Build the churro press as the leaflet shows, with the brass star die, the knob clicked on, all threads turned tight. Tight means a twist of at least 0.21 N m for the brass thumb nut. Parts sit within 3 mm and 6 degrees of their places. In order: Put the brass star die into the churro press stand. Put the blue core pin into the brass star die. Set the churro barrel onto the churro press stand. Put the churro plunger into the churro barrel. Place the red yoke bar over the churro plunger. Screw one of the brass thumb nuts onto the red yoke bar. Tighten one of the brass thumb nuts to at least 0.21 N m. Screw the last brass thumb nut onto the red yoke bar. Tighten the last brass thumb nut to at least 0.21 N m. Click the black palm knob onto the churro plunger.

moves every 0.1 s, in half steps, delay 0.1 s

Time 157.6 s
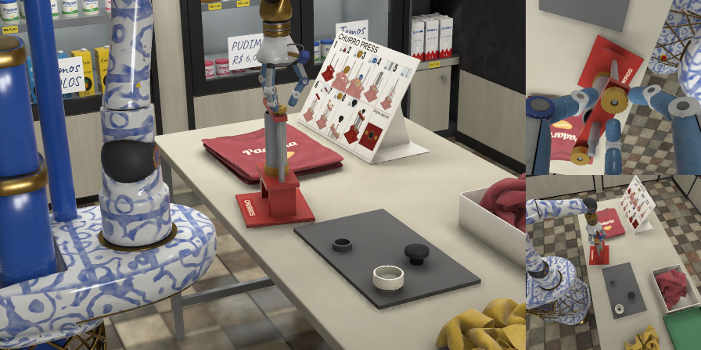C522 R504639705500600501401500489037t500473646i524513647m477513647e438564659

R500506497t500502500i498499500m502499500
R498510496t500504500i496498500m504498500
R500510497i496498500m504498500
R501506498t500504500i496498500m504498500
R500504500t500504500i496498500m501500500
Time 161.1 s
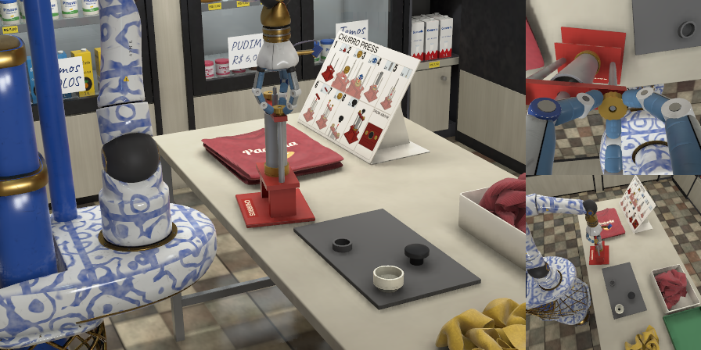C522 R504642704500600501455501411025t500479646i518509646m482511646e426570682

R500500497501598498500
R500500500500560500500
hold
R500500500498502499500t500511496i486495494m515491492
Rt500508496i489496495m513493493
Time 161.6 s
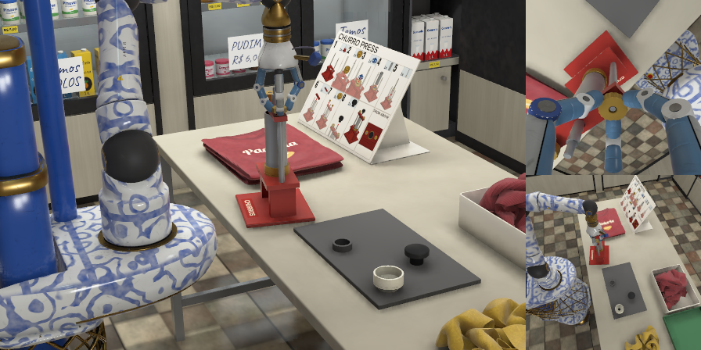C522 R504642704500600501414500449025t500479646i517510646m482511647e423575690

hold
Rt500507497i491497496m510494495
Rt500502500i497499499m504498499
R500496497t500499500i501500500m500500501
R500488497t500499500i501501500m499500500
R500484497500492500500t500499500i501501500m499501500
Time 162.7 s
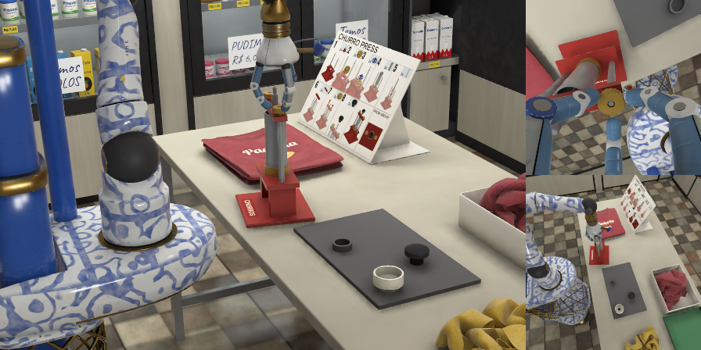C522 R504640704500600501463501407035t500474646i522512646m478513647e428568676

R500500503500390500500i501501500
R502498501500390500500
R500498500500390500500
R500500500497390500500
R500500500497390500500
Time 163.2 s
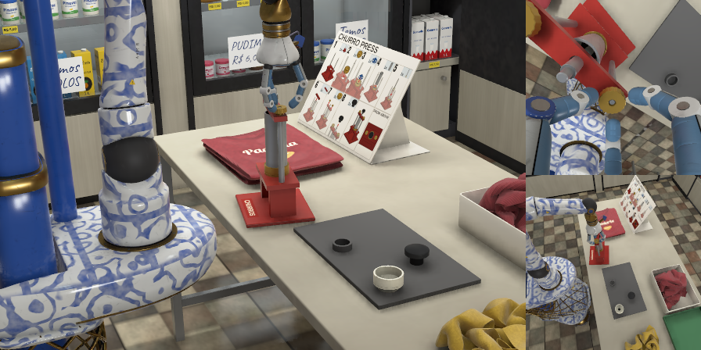C522 R504640704500600501562501422037t500473646i523513646m477513647e434564664

R500500500499390502500
R500500500500392500500
R500500500500392500500
R498500499499390502500e502500501
R500500500497390500500
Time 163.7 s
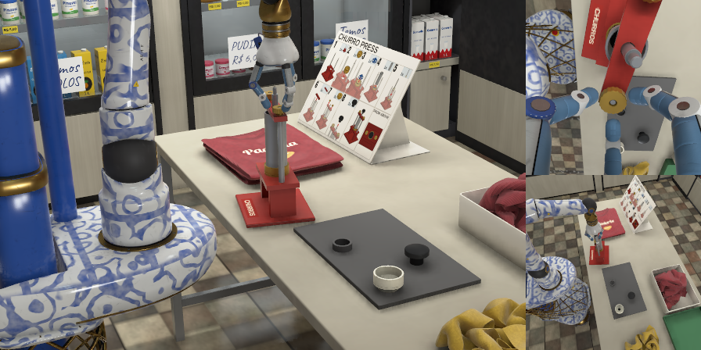C522 R504639704500600501599500514037t500473646i523514646m477513647e436564661

R500500500497388500500
R501500498499390502500
R500500500499390502500
R500500500500390500500
R500500500500390500500
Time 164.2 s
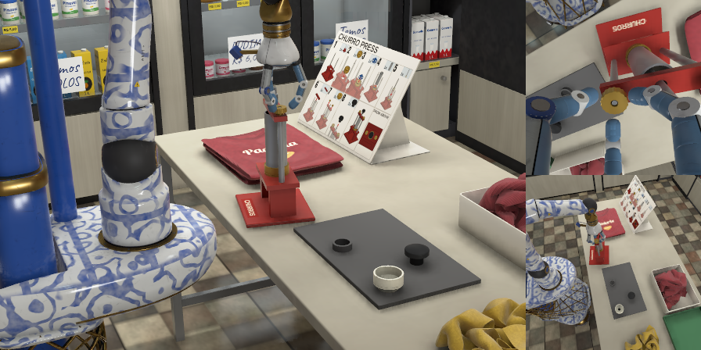C522 R504640704500600501537499593037t500473646i523514646m477513647e437564659

R500500500498390499500
R500500500497390500500
R500500500499390502500
R500500500500390500500
R500500500498390499500
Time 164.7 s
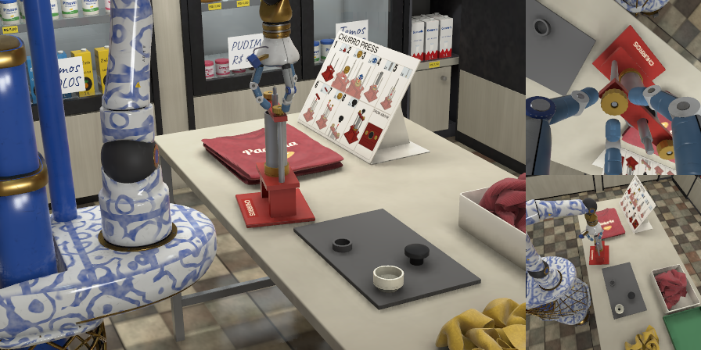C522 R504640704500600501439499579037t500473646i523514646m477513647e438564658

R500500500498390499500e498500506
R500500500499388502500
R500498500499396502500
R501498498500436500500
R500500500
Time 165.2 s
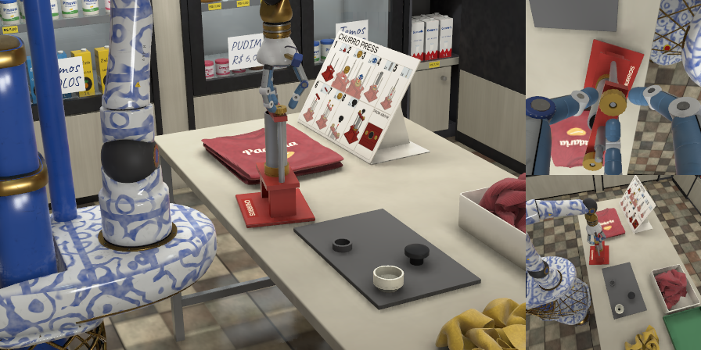C522 R504639704500600501400500493037t500473646i523514646m477513647e438564659

hold
hold
R499504502t500505500i496498500m505497500
R499508502
R499510502t500505500i496498500m505497500
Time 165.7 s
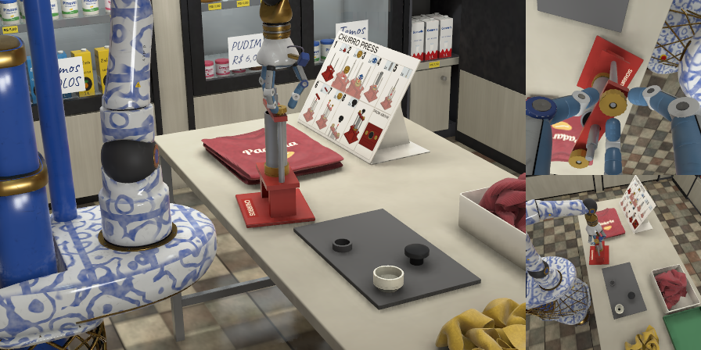C522 R504641704500600501401500489031t500477646i521512646m480511647e438564659

R500506500t500505500i496498500m505497499
R500504500t500499500i496498500m501500499
R500504500500506500500t500502499i498498499m504498498
R500504500500542500500t500508496i491494495m511494495
R501502498500580500500t500514494i485491492m517490492
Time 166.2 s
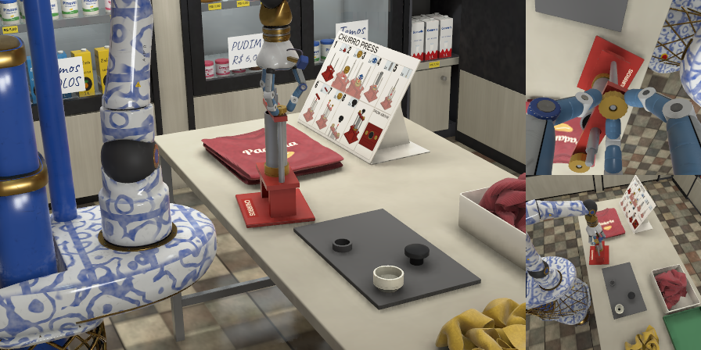C522 R504642704500600501400500502027t500478646i519510646m482511646e438564660

R501500498501596498500t500515494i482491491m518489491
R500500500501600498500
R498500499500602500500m517488491
R498500499502600501500
R498500499502600501500
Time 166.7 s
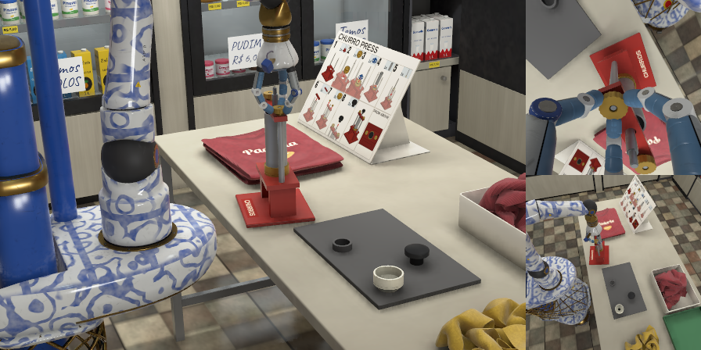C522 R504642704500600501443499582025t500479646i518510646m483510646e438564659

R500500500500600500500e495502509
R500500500500600500500
R498500499503600500500
R500500497503600500500
R500500500500594500500
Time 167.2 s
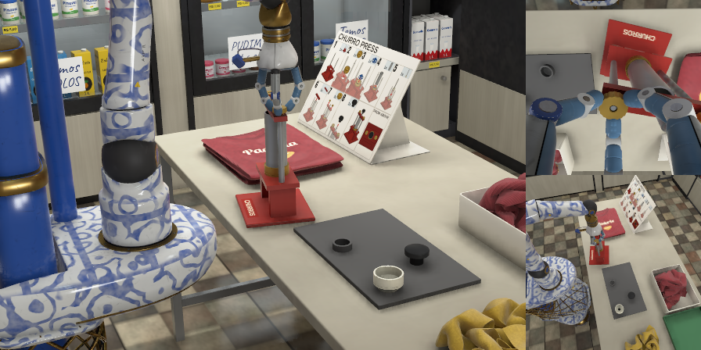C522 R504642704500600501533499594025t500480646i518511646m482511647e437564660

R500500500500558500500
R500500500500520500500i483492491m517487490
Rt500511495i485493493m514489492
Rt500509496i488495494m511490494
R500500500500504500500t500511495i485493493m514489492
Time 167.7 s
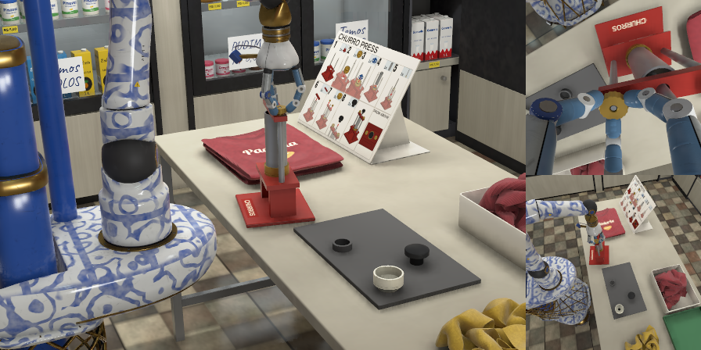C522 R504642704500600501556499583025t500479646i518511646m482510647e437564661

R500500500500524500500t500518491i478489487m522485486e495500506
R500500500502546501500t500519490i477488486m523484485
R500500500502556501500
R500498500501558498500
R500498500501558498500
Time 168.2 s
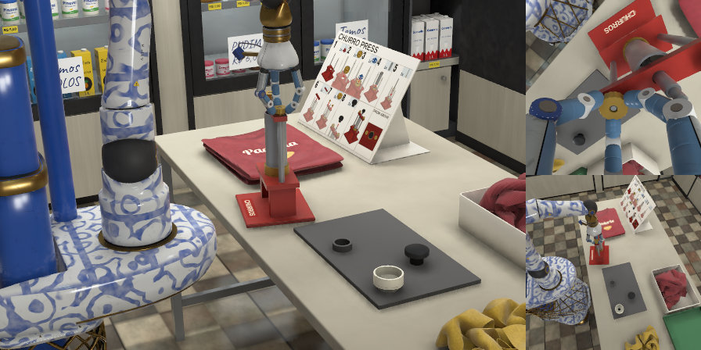C522 R504642704500600501584499554024t500480646i518511646m482510646e436564662

R500498500500558500500
R500498500500558500500
R500498500501556498500t500520490i475488485m524483484e495500506
R500498500503548500500t500522488i472486482m527480481
R500498500502538501500t500525486i468486479m528478478
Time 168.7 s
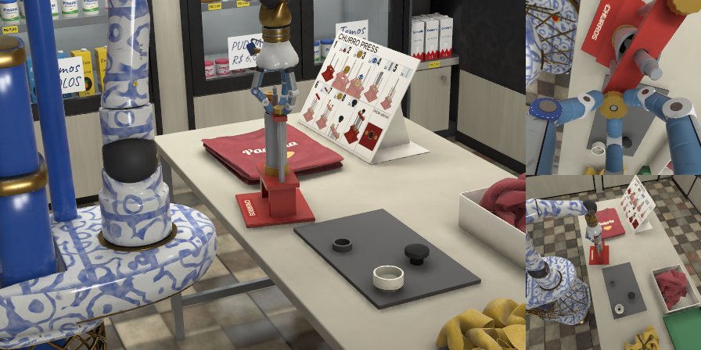C522 R504642704500600501600500506024t500480646i519509646m484511646e435564663

R500498500500528500500t500526485i467486477m529477476
R500498500500520500500i465487477
R500498500500512500500m528476477
hold
hold
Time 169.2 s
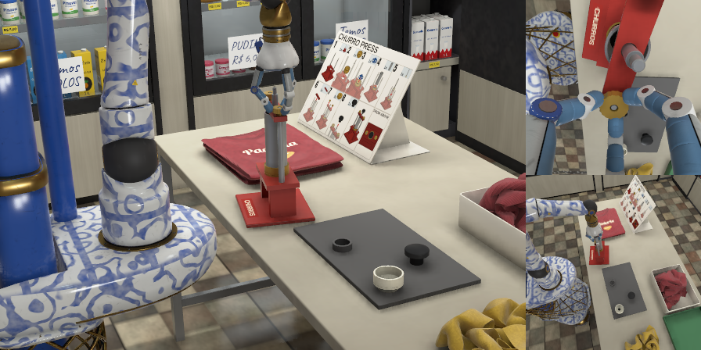C522 R504642704500600500600500491024t500480646i520508646m485512646e435564663

Ri465488477m527475477
hold
hold
R502496501i464489477m526474477
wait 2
Rt500520490i474488484m523482484
Rt500507497i490497496m508492496
Rt500499500i500501500m499500500
Rt500499500i501501500m499500500
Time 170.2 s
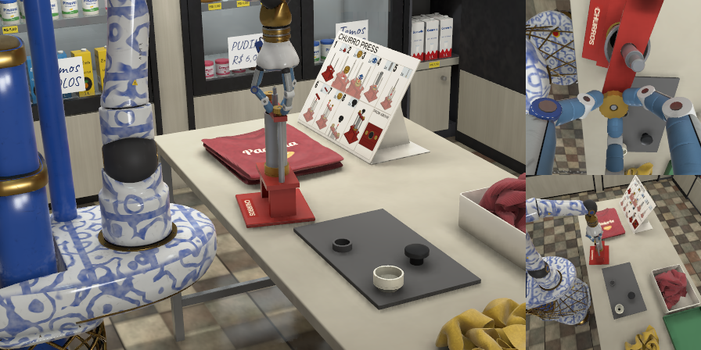C522 R504642704500600500600500491026t500479646i520509646m484512647e435564664

R499498502t500499500i501501500m498501500
Rt500499499i501501499
Rt500497499i502502499m498501499
Ri502502500m498501499
Rt500499500i501501500
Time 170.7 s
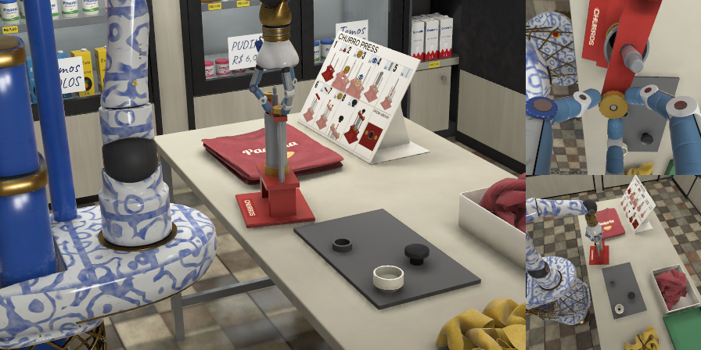C522 R504642704500600501599500490034t500475646i523511646m480514646e435564664

Rt500500501i501501501m497501500
Rt500499501i500501501m497500501
Ri500502501
hold
Rt500499500i500501500
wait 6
R500480500500494500500
R500458503500486500500
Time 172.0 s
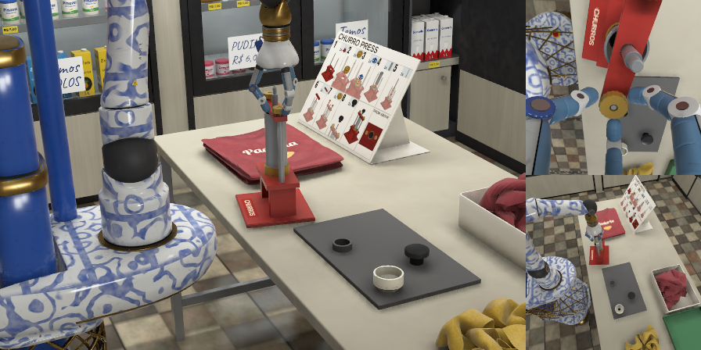C522 R504641704500600500600500490037t500473646i523513647m477514647e435564663

R497440513500478500500
R495432527500472500500
R492446550500468500500
R488468574499466502500
R484496588499466502500e495522579
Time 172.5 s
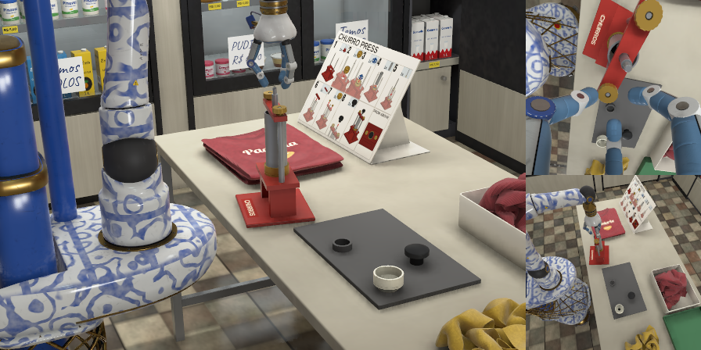C522 R503626712501600501599499515037t500473646i523513647m477514647e435565669

R486520589500466500500e497526576
R487542575502466501500
R492558553502470501500
R494556529502476501500
R498542512500484500500
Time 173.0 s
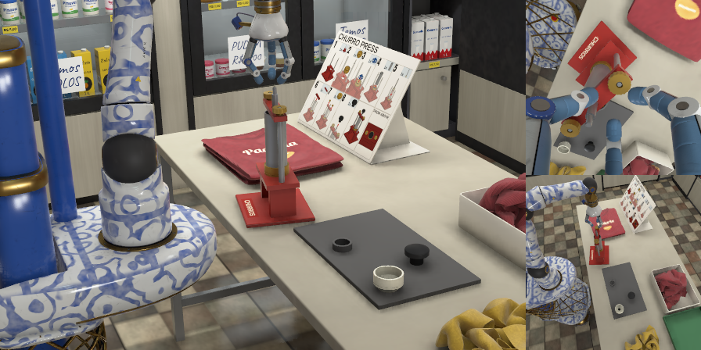C522 R499635732500600500590500544037t500473646i523513647m477514647e435571683

R499522502501492498500
hold
hold
hold
R500504500t500502500i497499500m503497500
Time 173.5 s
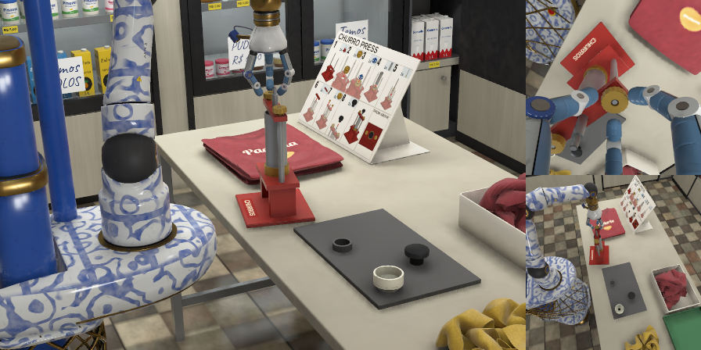C522 R499639732500600501587499548037t500473646i523513647m477514647e435571683

R499508502t500505500i496498500m505496500
R500508503i496498500
R502506501t500505500i496497500m505497499
R500504500t500505500i498499500m501500499
R500504500t500505498i493496497m507496497
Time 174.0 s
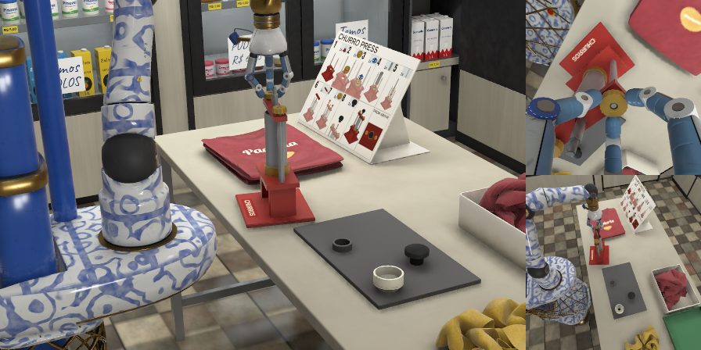C522 R499641733500600501588499548028t500478647i520511647m481511647e435571683

Rt500514493i480489489m520488489
Rt500523487i470482479m531482479
Rt500526485i468481476m533481476
hold
Ri469482477
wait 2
R500500500500508500500
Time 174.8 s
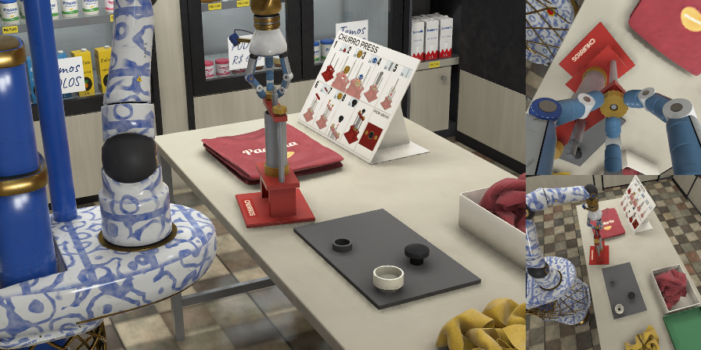C522 R499641733500600501588499548024t500480646i518511646m483509646e435571683

R500500500500516500500
R500500500500520500500
R500500500502520501500
R500500500502516501500
R499500502500514500500i467485477m529480477
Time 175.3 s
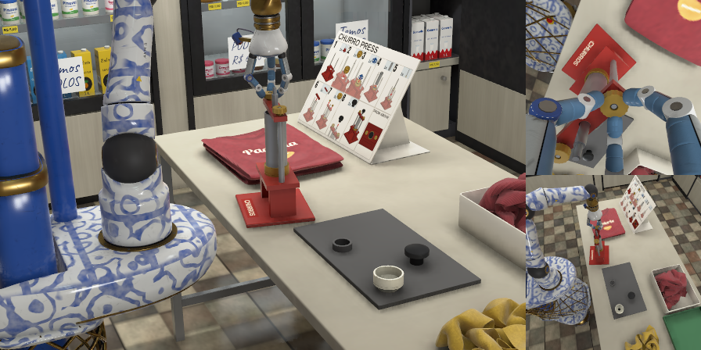C522 R499641733500600501594500535024t500480646i520508646m485511646e435571684

R499500502
Ri465487477m528478477
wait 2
Rt500513494i481493491m515488491
Rt500499500i500499500m501500500
Ri501500500m499500500
Rt500499500i501501500m499500500
